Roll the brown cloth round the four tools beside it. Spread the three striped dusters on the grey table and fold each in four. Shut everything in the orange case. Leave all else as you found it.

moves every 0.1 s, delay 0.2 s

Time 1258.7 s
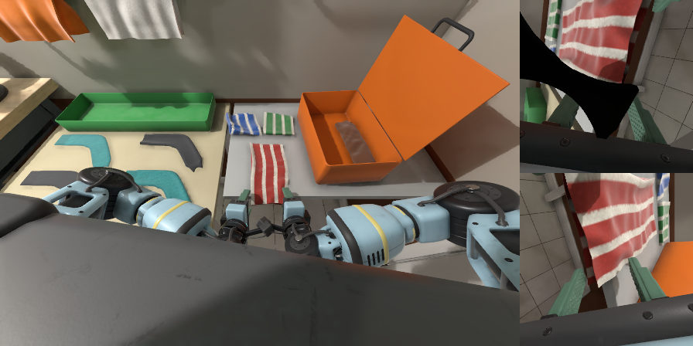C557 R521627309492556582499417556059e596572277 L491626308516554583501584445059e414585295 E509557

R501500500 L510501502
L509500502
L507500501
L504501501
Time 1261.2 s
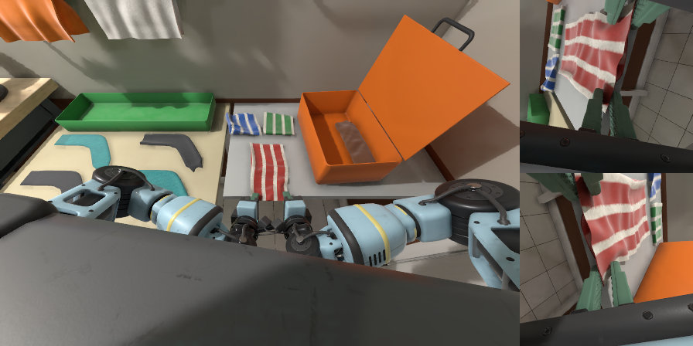C557 R521625310492554584499416554014e596571278 L497625310516553583501584446012e419586296 E509557

R500500500500500500495 L500500500500500500497
L500499499
R500499500
hold
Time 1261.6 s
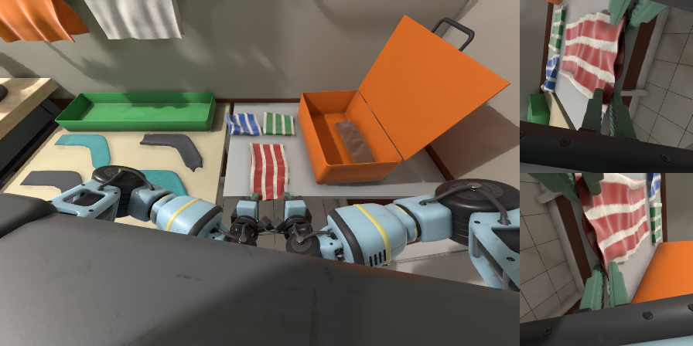C557 R521625309492554584499416554008e596571278 L497625310516553583501584446010e419586296 E509557

hold
hold
R500500500500500500495 L500500500500500500495
L500500500500500500495
hold
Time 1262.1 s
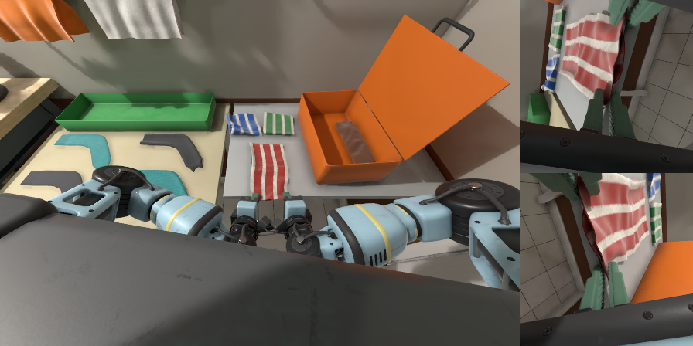C557 R521625309492554584499416554008e596571278 L497625310516553583501584446009e419586296 E509557

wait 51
R500499500 L500499500
R500497500499500500500 L500496500499500500500
R500493501498500500500 L500493501498500500500
R500490501497500500500 L500491501497500500500
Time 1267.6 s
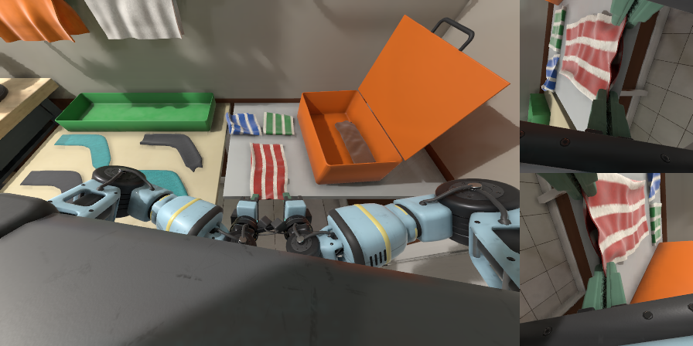C557 R521624309492554584499416554004e596570278 L497624310516553583501584446003e419585296 E509557

R500487502495500500500 L500488502495499500500
R500485502494500500500 L500485502494499500500
R501482502493500500500e504482505 L500482501493500500500
R500480501492500500500 L500480501492500500500
